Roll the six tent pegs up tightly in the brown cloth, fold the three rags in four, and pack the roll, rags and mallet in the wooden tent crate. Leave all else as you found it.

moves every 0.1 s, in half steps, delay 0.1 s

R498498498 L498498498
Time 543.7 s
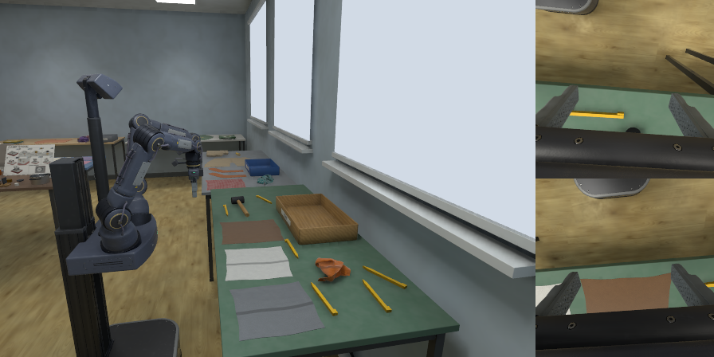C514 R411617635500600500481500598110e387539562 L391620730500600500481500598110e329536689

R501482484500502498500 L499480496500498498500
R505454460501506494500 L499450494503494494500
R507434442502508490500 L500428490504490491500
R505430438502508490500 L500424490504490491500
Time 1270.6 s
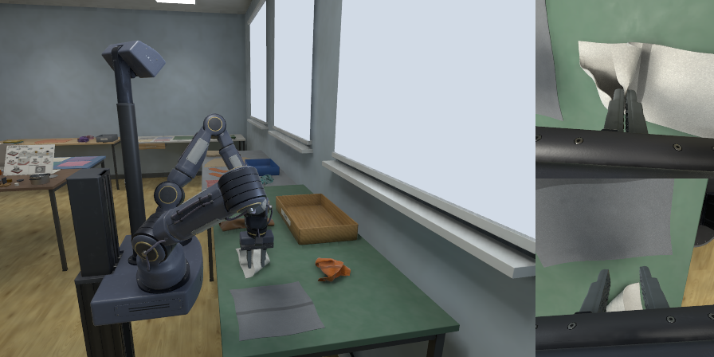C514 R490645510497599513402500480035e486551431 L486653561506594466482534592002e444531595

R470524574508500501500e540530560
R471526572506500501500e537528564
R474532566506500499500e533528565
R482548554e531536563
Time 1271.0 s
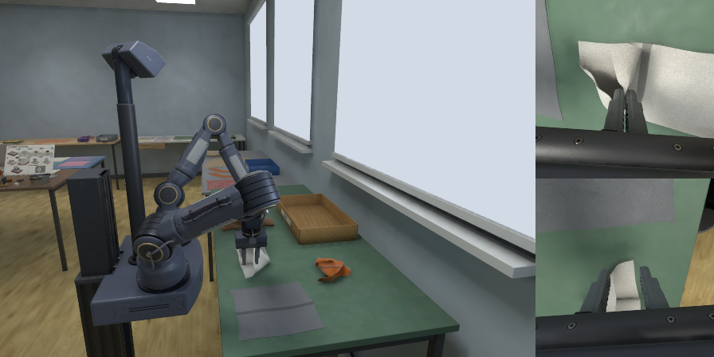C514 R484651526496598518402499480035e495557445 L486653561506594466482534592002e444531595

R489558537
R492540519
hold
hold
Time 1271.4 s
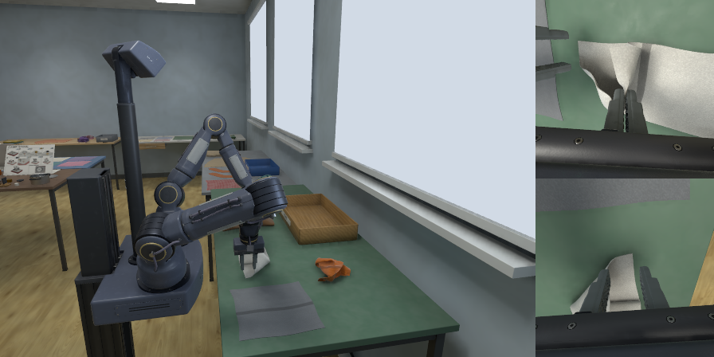C514 R482661533496598519402500480035e500564456 L486653561506594466482535592002e444531595

hold
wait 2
R500498498
hold
hold
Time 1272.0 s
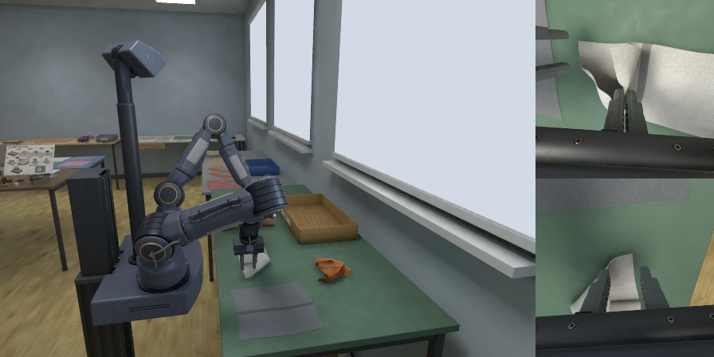C514 R483661533496598519402500480035e500564456 L486653561506594466482535592002e444531595

hold
R503514507498500500503
R508528514496500499505
R509534518494502499500
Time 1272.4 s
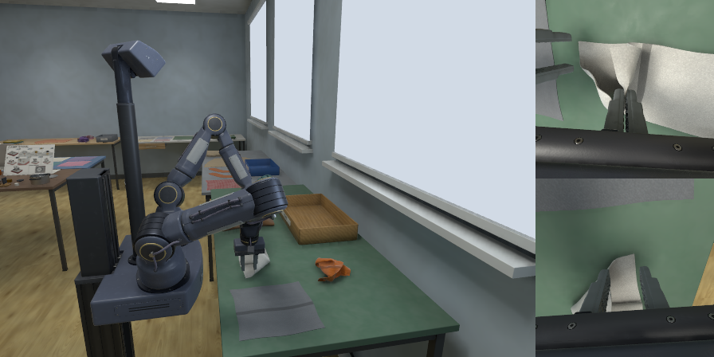C514 R483662534496598518402500480035e501564457 L486653561506594466482534592002e444531595

R507532518494502499500
R504520511496500499500
hold
hold
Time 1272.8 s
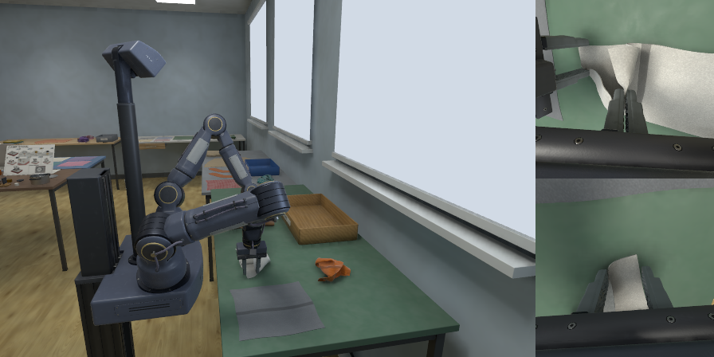C514 R485668537497599515402500480040e503569463 L486653561506594466482535592002e444531595

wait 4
R498500500
R498504500
R498506500
R498506498
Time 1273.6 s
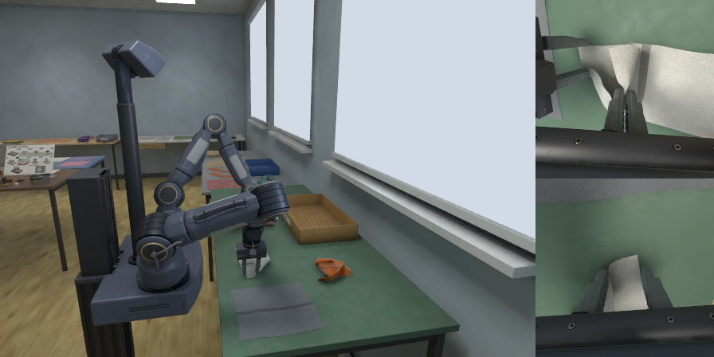C514 R485668537497599515402500480040e503569464 L486653561506594466482534592002e444531595

R498504498
R498504500
R498504500
hold
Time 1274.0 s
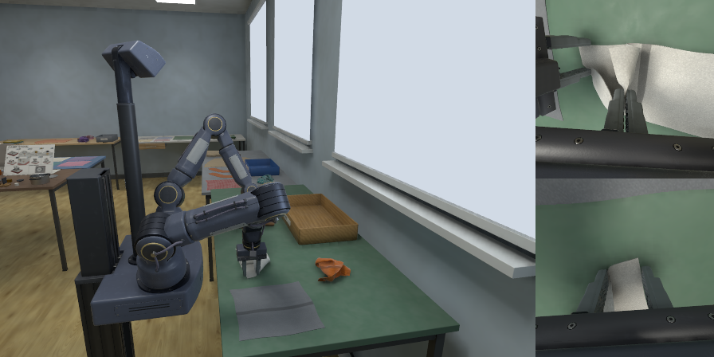C514 R485670537497599515402500480040e503570464 L486653561506594466482534592002e444531595

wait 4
R498500500
R498502500
R498504500
R498504500500500500494
hold
hold
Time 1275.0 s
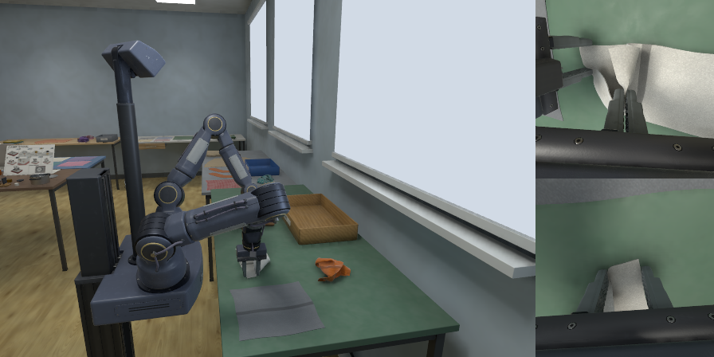C514 R485670537497599515402500480040e503570464 L486653561506594466482534592002e444531595

hold
hold
R496502497
R496502497500500500497
hold
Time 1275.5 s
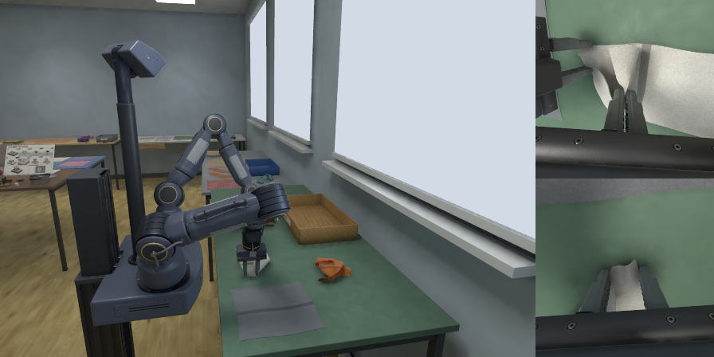C514 R485670537497599515402500480032e503570464 L486653561506594466482535592002e444531595

R496504499498500500495
hold
hold
R496502497
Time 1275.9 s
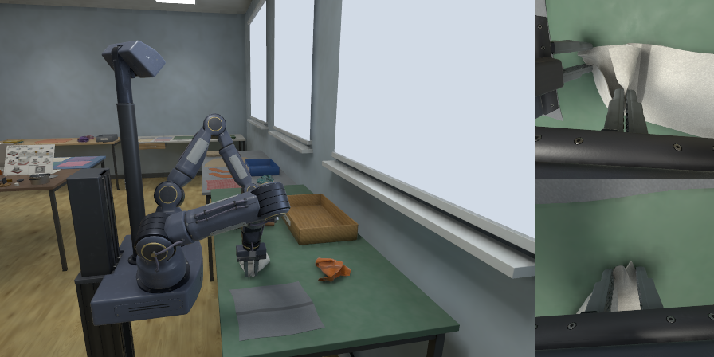C514 R485670537498599514402501480027e503570465 L486653561506594466482534592002e444531595

R496502497502500502496
hold
R496504499500500500496
hold
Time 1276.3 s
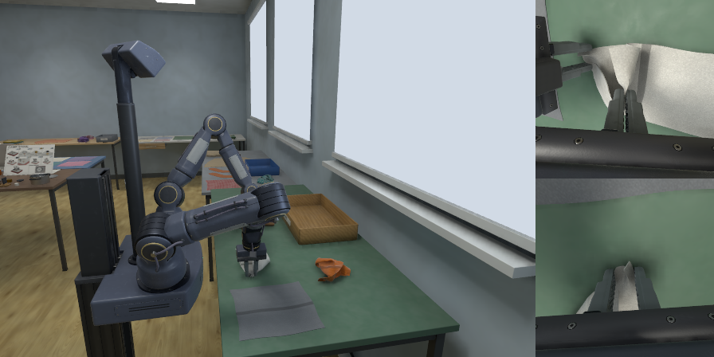C514 R485670537497599515402500480019e503570464 L486653561506594466482534592002e444531595

R496502499500500500496
R496502497
R496504497500502502495
hold
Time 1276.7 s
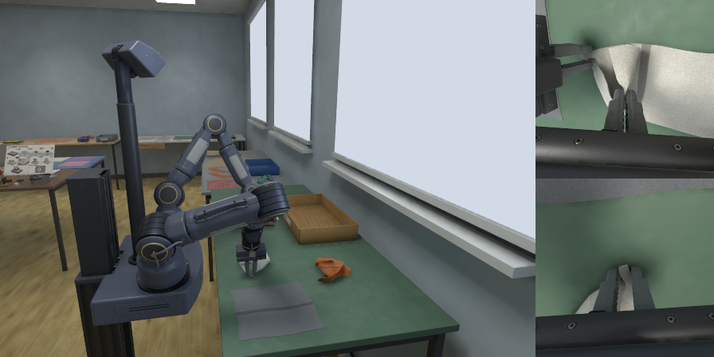C514 R485670537498599515402501480012e503570465 L486653561506594466482535592002e444531595

R494504497500500500497
hold
R496504497498500500497
R496502497
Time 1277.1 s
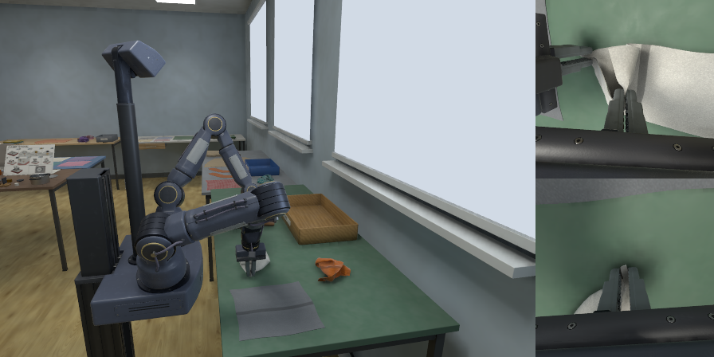C514 R484670537498599515402501480006e503569464 L486653561506594466482535592002e444531595

hold
hold
R496504499
hold
hold
R498502498
hold
hold
R498504500
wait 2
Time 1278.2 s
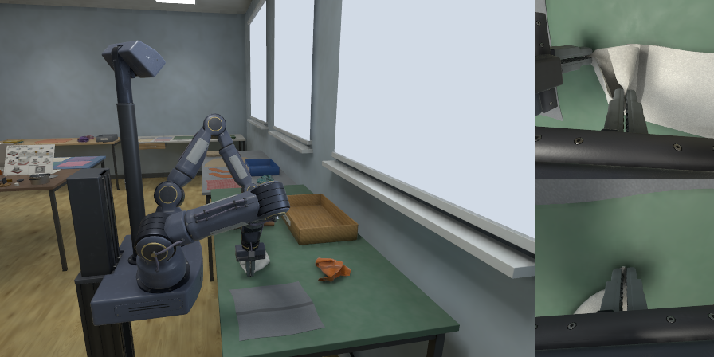C514 R484670537498599514402500481005e503569465 L486653561506594466482534592002e444531595

hold
R498502500
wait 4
R498504498
hold
hold
hold
R498502500
hold
hold
hold
R498504498
hold
hold
hold
R498502498
hold
hold
R498504500
hold
hold
R498502498
hold
hold
R498504500
hold
hold
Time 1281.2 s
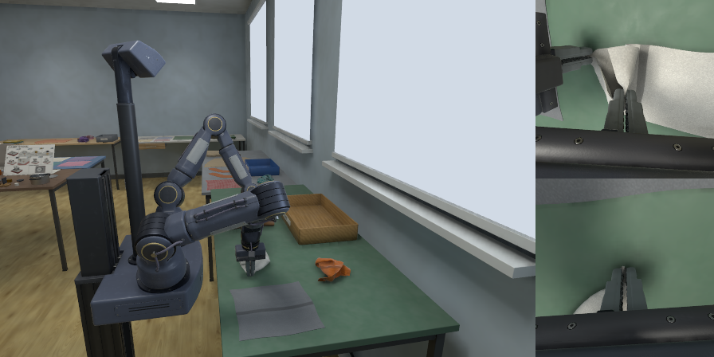C514 R484670537498599514402500481004e503569465 L486653561506594466482534592002e444531595

R498502498
hold
hold
hold
R498504500
hold
hold
R498502498
hold
hold
R498504498
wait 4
R496502497500500500497
hold
hold
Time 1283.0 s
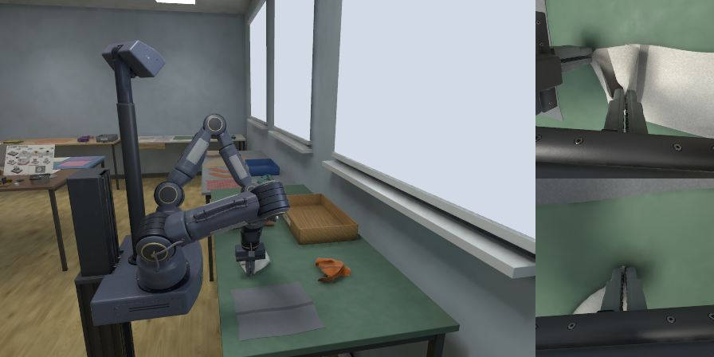C514 R484670536498599515402500480004e503569465 L486653561506594466482535592002e444531595

hold
hold
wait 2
R497490506 L496502511494498499500
R494474511500500502500 L494504523489498496500
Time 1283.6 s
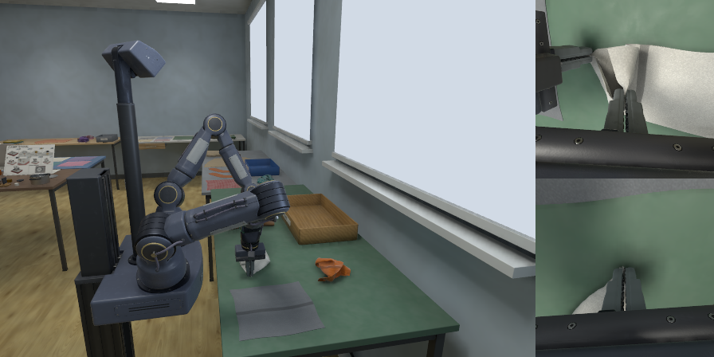C514 R484670536497599515402500480003e503569465 L486653561506594466482535592002e444531595

R491466517 L492504531485500495500
R491466515 L493502529484500497500
R490470519 L493504527484500497500
R492472523498500500500 L493506527484500497500
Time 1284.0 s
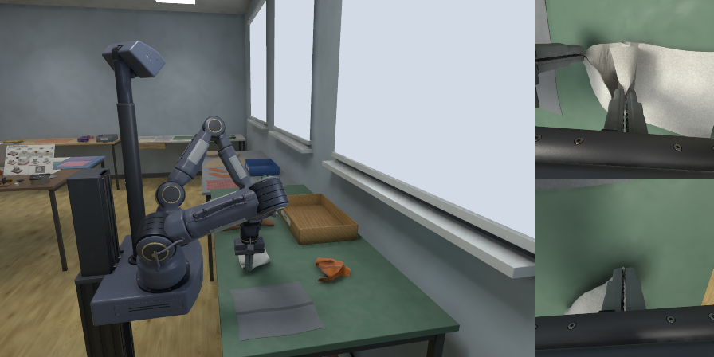C514 R482664539497599514402499481003e502566466 L485654567509590457482544588002e441534605

R491476527496500499500 L493508527484500497500
R491476527496500499500 L493510525485500495500
R489476526496500499500 L492514523487500496500
R491476527496500499500e495498526 L494516523486500497500
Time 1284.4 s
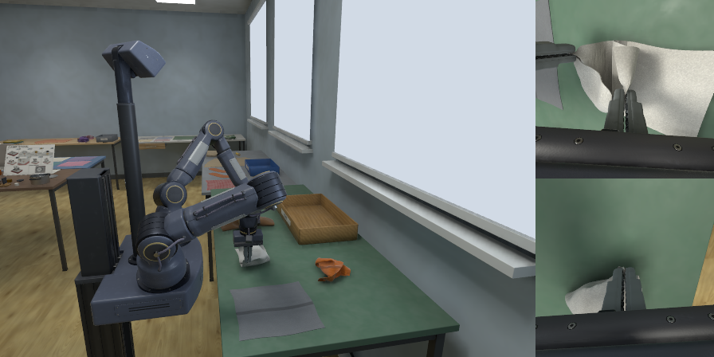C514 R481659545497599512402499480003e500563471 L484656573511584447483554582002e437540615

R491478527496500497500e494500531 L494516523486500497500
R491482529494500499500e494498533 L494516523486500497500
R490486531494500499500e493500539 L492516523486500497500
R490490531494500499500e492504541 L494518523488500498500
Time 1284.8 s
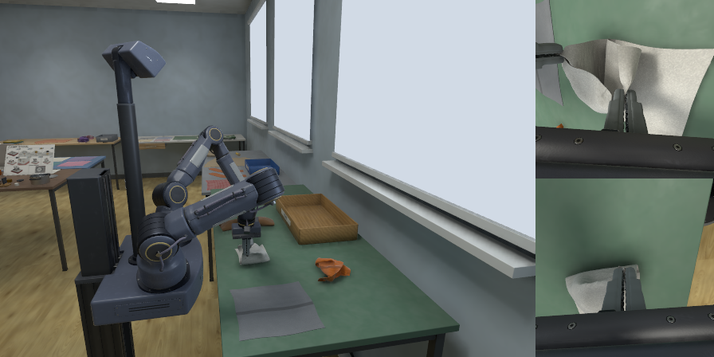C514 R479654551498600509402499481003e499562478 L483660579512578439484562576002e435547622

R490490531492500497500e492506543 L494518521490500498500
R490490531492500497500e490506545 L494518521490500498500
R490492533494500499500 L494518521492500497500
R490492531494500499500 L494518521492500497500
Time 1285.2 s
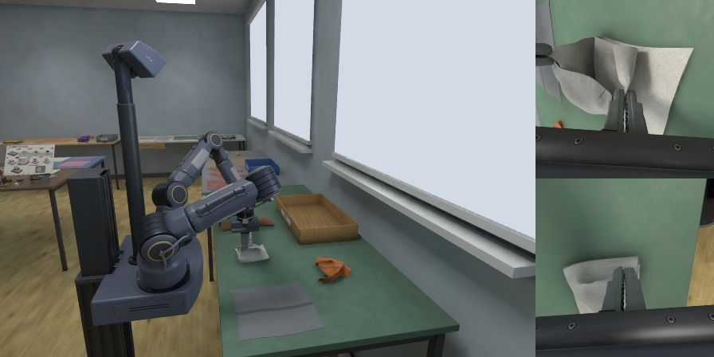C514 R477652558499600503402500481003e497563487 L481664584513573432485569571002e433554628

R493494517 L494510511
L497502504
hold
hold
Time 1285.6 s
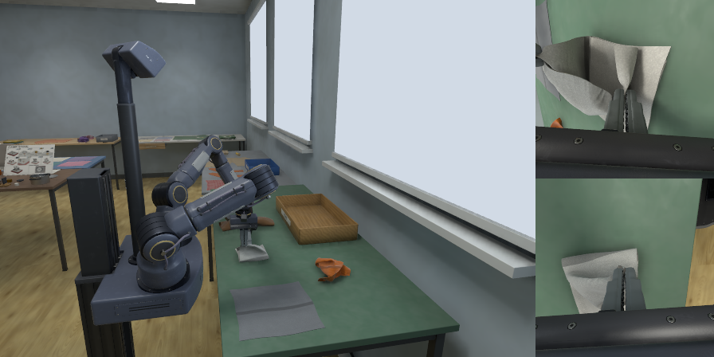C514 R476651563500600500402500481003e495564492 L481666587515570430486572568002e432558631

hold
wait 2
L499498496
hold
hold
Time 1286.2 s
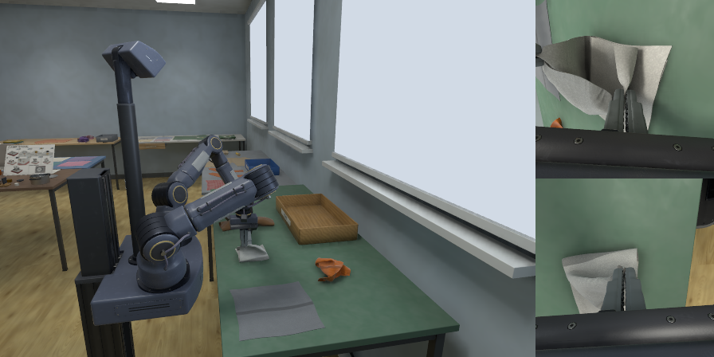C514 R476651563500600500402500481003e495564492 L481666587514570430486571569002e432558631

hold
L498498498500500500511
L498496498500500500520
hold
L498494498
hold
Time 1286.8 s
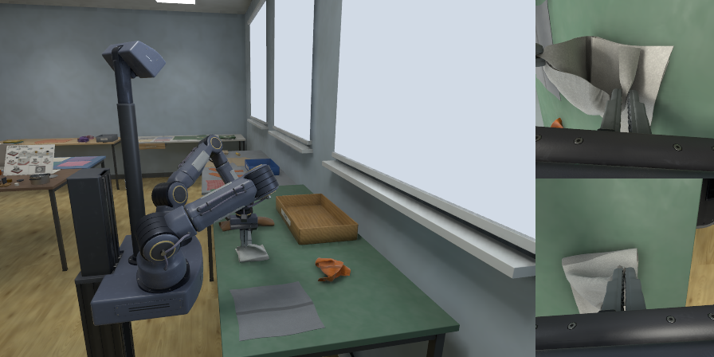C514 R476651563500600500402500481003e495564492 L481666587514570430486571569015e432557631

hold
L497492506
L496484513
L495478517
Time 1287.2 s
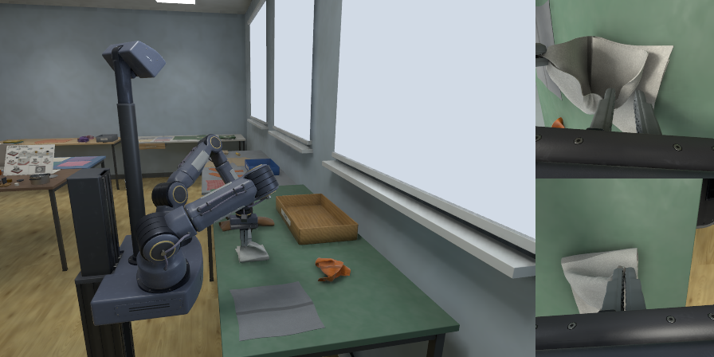C514 R476651563500600500402500481003e495564492 L481665588514570430486571569022e432557631

L495478517
L495480517
L495482515
L496486509
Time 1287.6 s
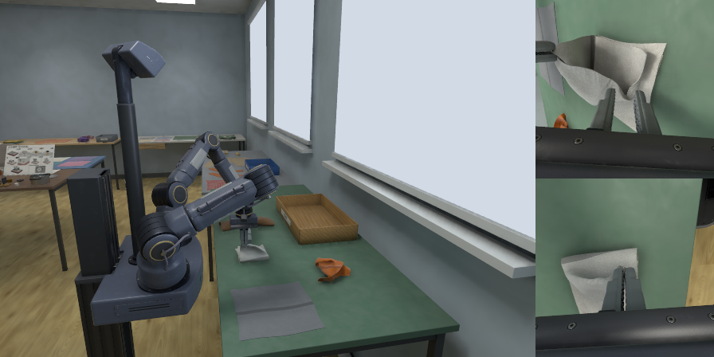C514 R476651563500600500402500481003e495564492 L480661592514570430486571569022e429554630

hold
hold
hold
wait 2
L494488523506500501504
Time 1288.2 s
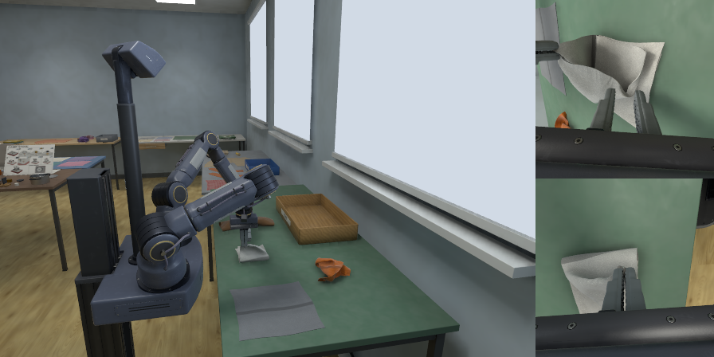C514 R476651563500600500402500481003e495564492 L480659593514570430486571569022e429552629

L489476549510500502508
L486468563512500502500
L485472558511500504500
L492482535508500503500
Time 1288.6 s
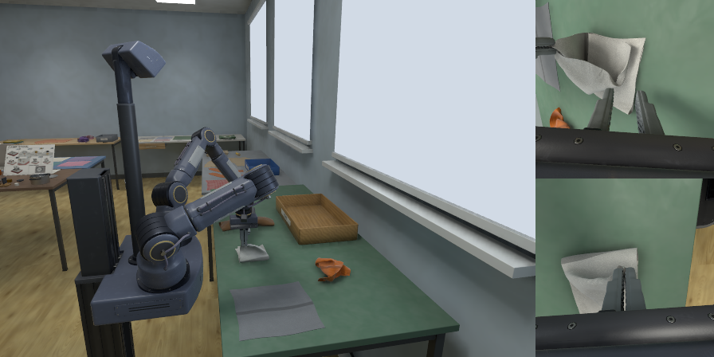C514 R476651563500600500402500481003e495564492 L478655603513575435485566573030e426548627

hold
L498498498
hold
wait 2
R498500510494500499500 L499490508
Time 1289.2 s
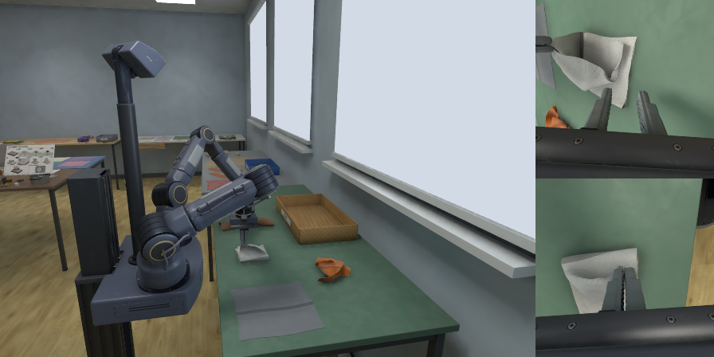C514 R476651563500600500402500481003e495564492 L477653606512576437484565575030e425546626

R496502520490500498500 L500480520
R493504525488498498500 L499476528
R494504523491498496500 L499476526500500498500
R494504521491500496500 L500474524
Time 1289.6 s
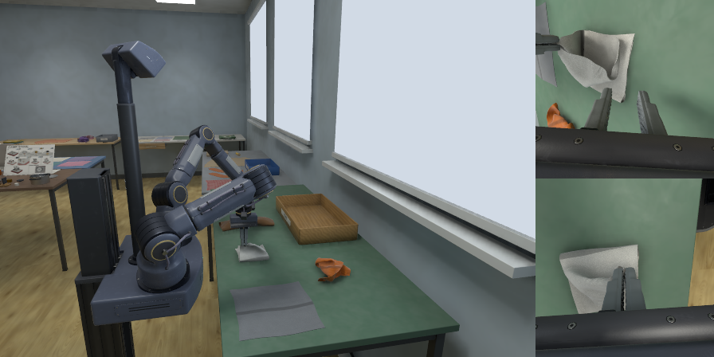C514 R476652567500600494402499480003e493565499 L477650610512576436484565575030e424545626

R494504523489500496500 L500474524
R496504524489500496500 L500476524
R496506524491500496500 L499476526
R494510521493500495500 L501476527
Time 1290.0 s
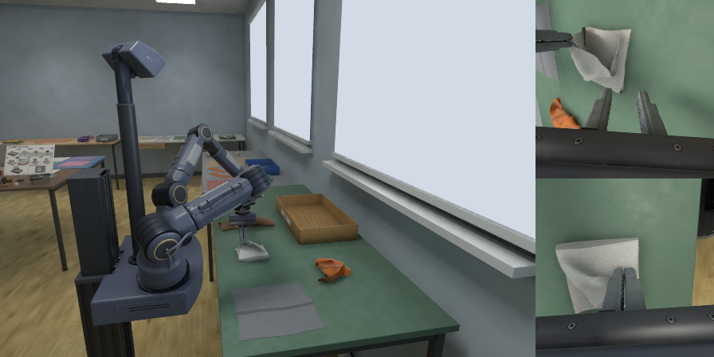C514 R475653572503599486402500480003e489568508 L477645616513576437485565575030e422544625

R494512519491500492500 L500476524
R494514519491500492500 L500476524
R494512519491500492500 L499476526
R494512519493500493500 L501478527
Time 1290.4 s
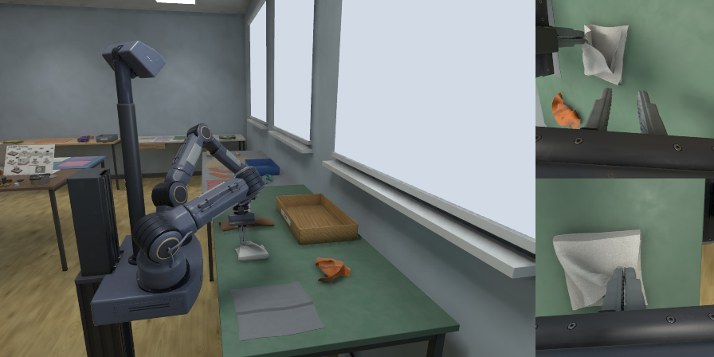C514 R474656577507598479402503480003e484571517 L478641622513576437485565575030e422544625

R496512520493500493500 L501478527
R496514522493500493500 L501478527
R494514519491500492500 L501480527
R494514519491502492500 L501480527
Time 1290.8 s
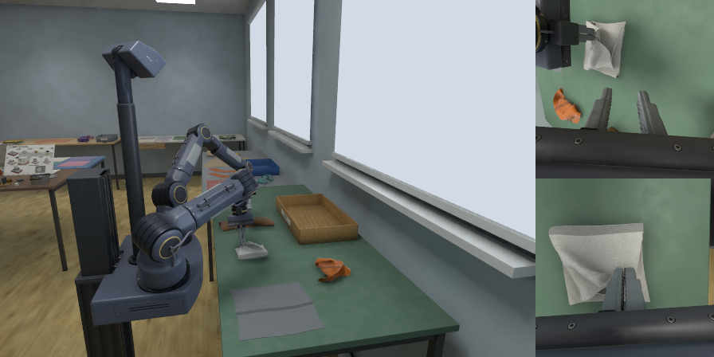C514 R474659582512596474402507480003e478575524 L478636628513576437485565575030e422544626

R497516518491502492500 L501478527
R497516518493500493500 L502478525
R495516517494500491500 L502478525
R495516515492502490500 L501478527
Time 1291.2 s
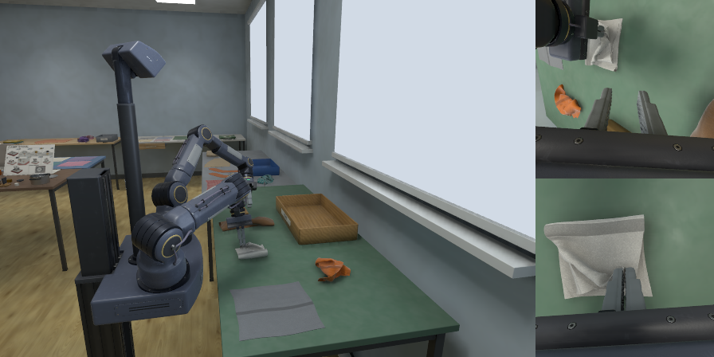C514 R473663586517593467403511480003e470580532 L479632635513576437485565575030e422545626

R495514515493502493500 L500480524
R496508509497500495500 L499486514
hold
hold
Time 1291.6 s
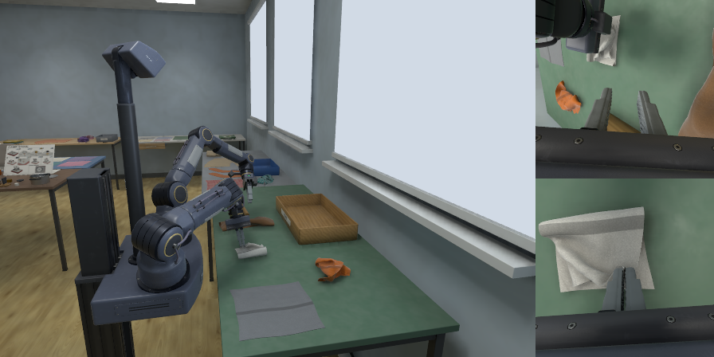C514 R472666590521590463403515480003e463586537 L479628640513576437485565575030e423546627

R499498496500500500500
hold
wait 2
R498500498
hold
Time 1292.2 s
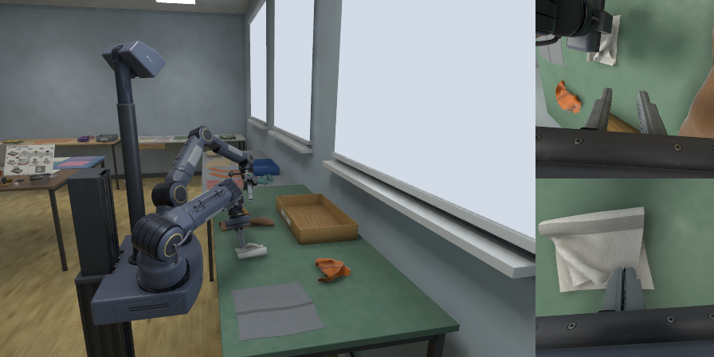C514 R472666589521590463403515480003e463586537 L479628640513576437485565575030e423546627

hold
hold
R495498493
R490500490
R488502490
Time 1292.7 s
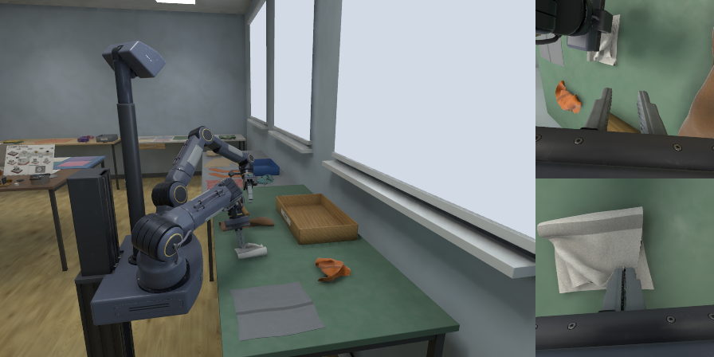C514 R472666589521590463403515480003e463586537 L479628640513576437485565575030e423546627

R488502490
R488500490e506504499
R490500490
hold
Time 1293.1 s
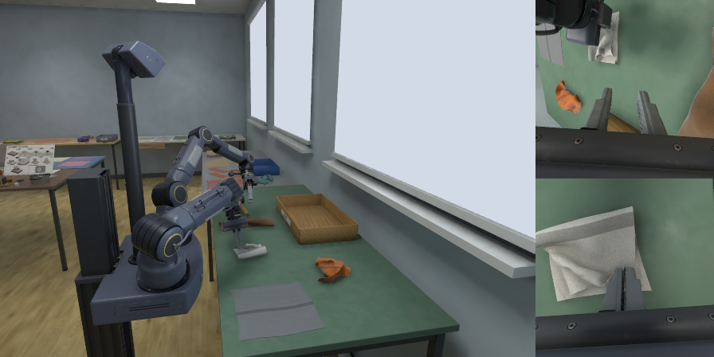C514 R469666587521590463403515480003e465585536 L479628640513576437485565575030e423546627

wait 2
R498498498500500500513
R498496498500500500523
R498494498
R498494498
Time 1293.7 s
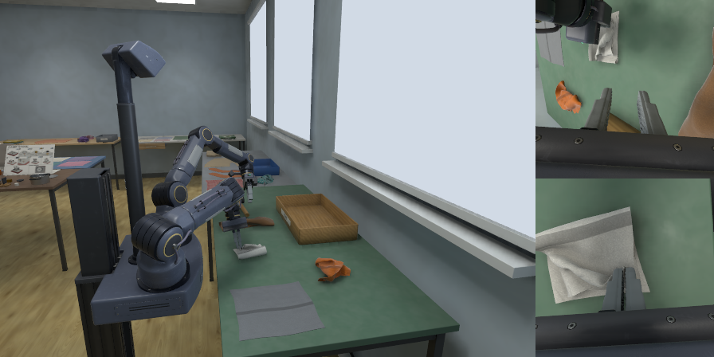C514 R469667587521590462403514480003e465585536 L479628640513576437485565575030e423546627

hold
R498496498
R496490501
R493482505
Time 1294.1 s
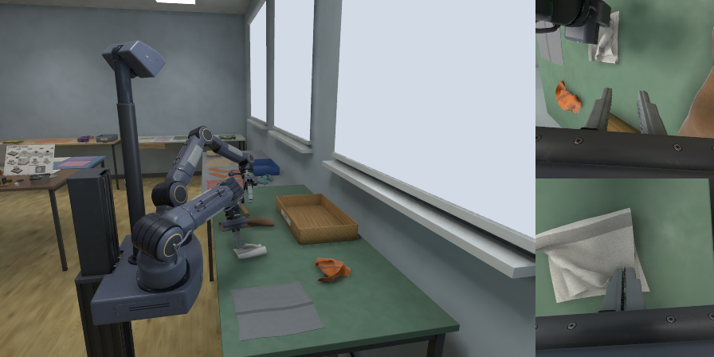C514 R469666587521590462403514480003e465585536 L479628640513576437485565575030e423546627

R493476507
R493476507
R493478507
R493480505
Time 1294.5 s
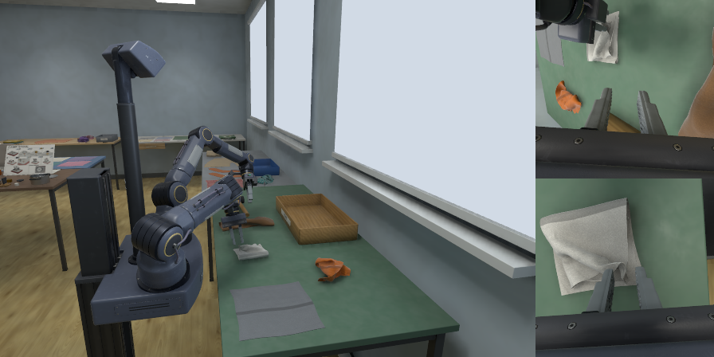C514 R468662589521590462403515480026e463583537 L479628640513576437485565575030e423546627

R496486501
hold
hold
hold
R510478488509500506508
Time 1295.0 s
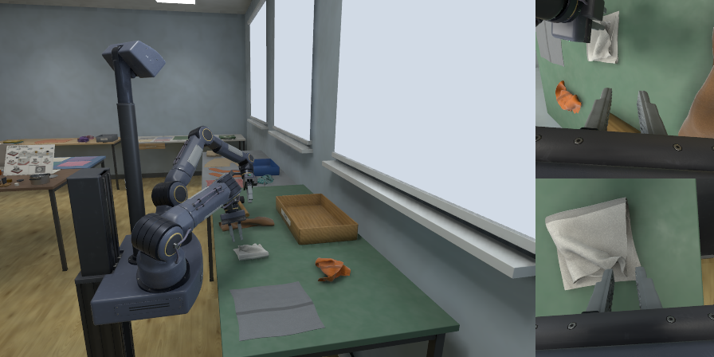C514 R467659590521590462403515480026e462582537 L479628640513576437485565575030e423546627

R520456477518500513515
R528444471523498518500 L499498496502500500500
R526448470521498518500
R529458465522498514500e567464425
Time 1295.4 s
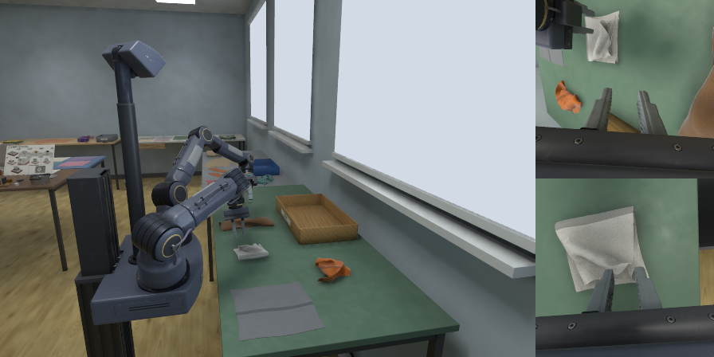C514 R471652586514595472402509481026e473573528 L479628640513576437485564575030e423546627

R532472457521500510500 L498498500
R538476450521500510500
R536476450521500510500
R533474451521500508500
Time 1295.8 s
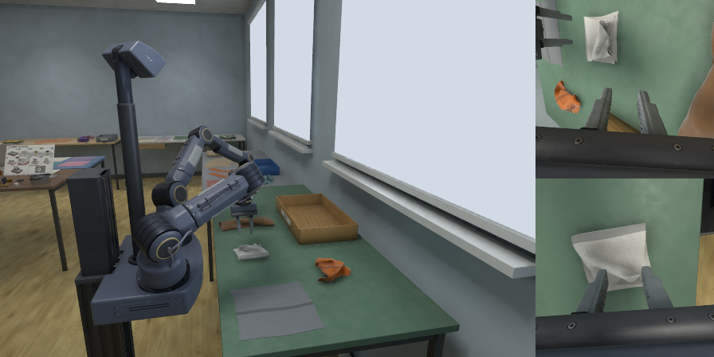C514 R478645578506599488402503481041e486565511 L479628640513577437485564575030e423546627

R531476455519500508500
R520486471
R506494487504500503500
hold
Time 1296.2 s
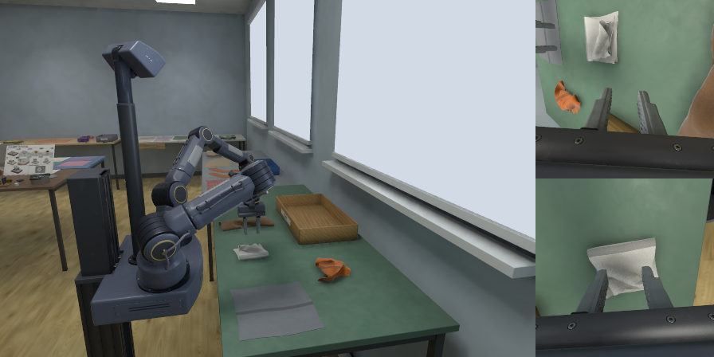C514 R485641569501600500402501481041e493561494 L479628640513577437485564575030e423546627

hold
R508498469e511500476 L499504473508512499500
R517498440e516494448 L501510449516524499504
R520498424e516488436 L502512435521530498500
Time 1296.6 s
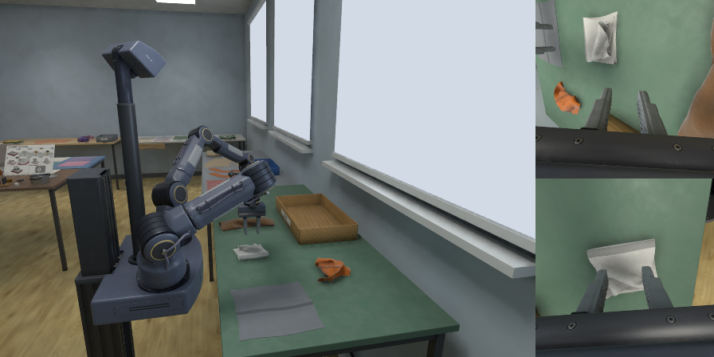C514 R485641568500600500402500481041e494561492 L479629638511578438487563577030e423545626

R518500426500498500500e511488439 L501512439521530498506
R517498428e507488438 L500512443523530498500
R517500428498500500500e505490438 L502514443520528500503
R517498428 L503512442520528500500
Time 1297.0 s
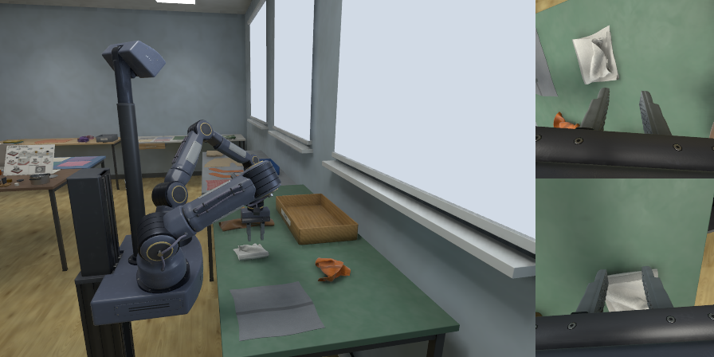C514 R489641552500600501402500480041e497558477 L480632626500587450506550586036e424539620

R519498428 L502512443520530500500
R517500428 L503512442521530498500
R517500428 L503510442519528495500
R516500426e494494434 L503508440518530493500
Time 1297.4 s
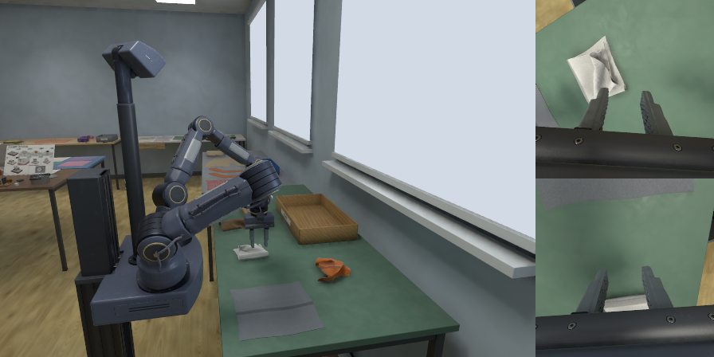C514 R493641537500600500402500480041e496555464 L481635614491593464525537589038e426534614

R515500428 L503506440516530491500
R515502428 L505506440516530491500
R515502428 L505506440516530491500
R515502430 L505506442516530491500
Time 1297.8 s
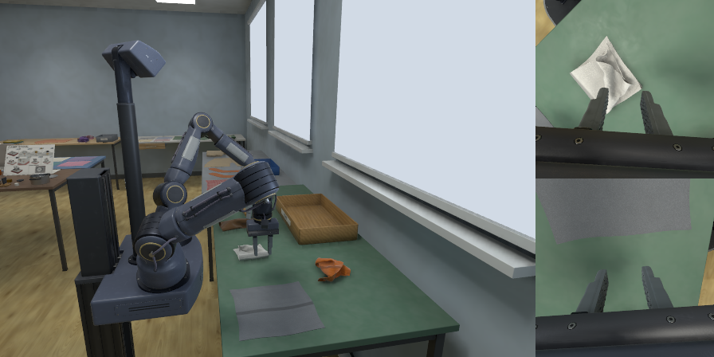C514 R497641522500600500402500480041e494552449 L482637601490597479547523585038e427530609

R515502430 L505506442516530489500
R515502428e474498440 L505506440516530489500
R515500432 L506504444514528490500
R508500457 L503502464509518496500
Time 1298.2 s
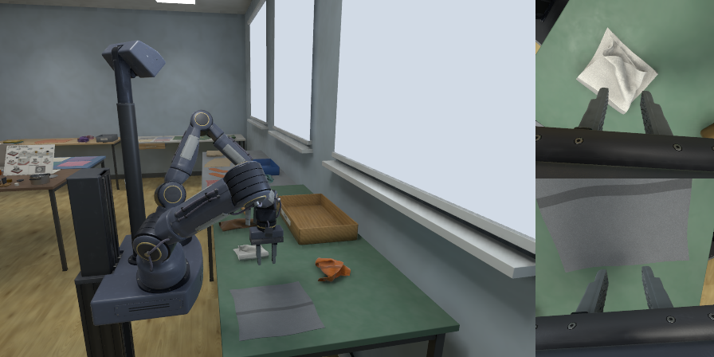C514 R501642507500600500402500480041e488550437 L483639589495600492566509574038e429528604

R503498486
hold
hold
hold
